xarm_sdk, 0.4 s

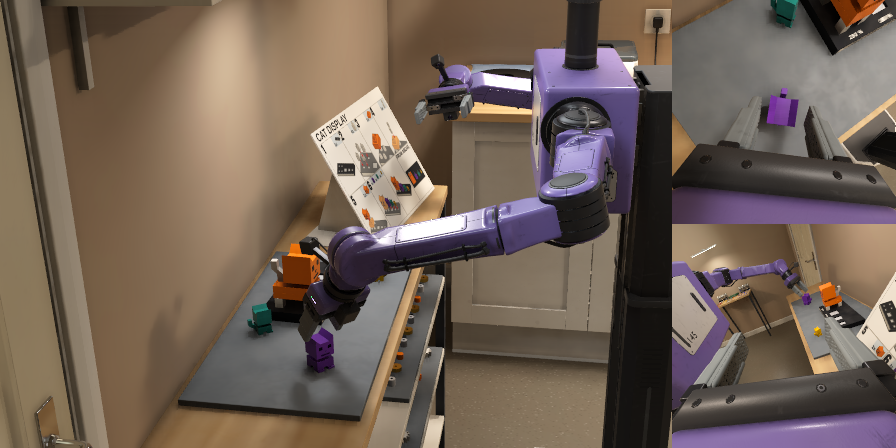R 326 -219 274, 15 99 -7, 97 -16 -19, 94. L 509 456 94, 37 -42 -83, -75 -66 0, 54. Base. Camera 260 1917 893, 13 -91 -38, -99 -13 -4
right.set_servo_cartesian([325.7, -219.3, 273.5, -110.6, -78.6, 11.4])
right.set_gripper_position(850)
left.set_servo_cartesian([508.6, 455.5, 93.9, 179.8, -34.2, -48.4])
left.set_gripper_position(485)
base.move(0.0, 0.0, 0.0)

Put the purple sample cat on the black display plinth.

right.set_servo_cartesian([326.0, -219.2, 273.4, -110.6, -78.6, 11.3])
left.set_servo_cartesian([514.4, 449.4, 78.8, 179.9, -34.2, -48.0])
left.set_gripper_position(378)
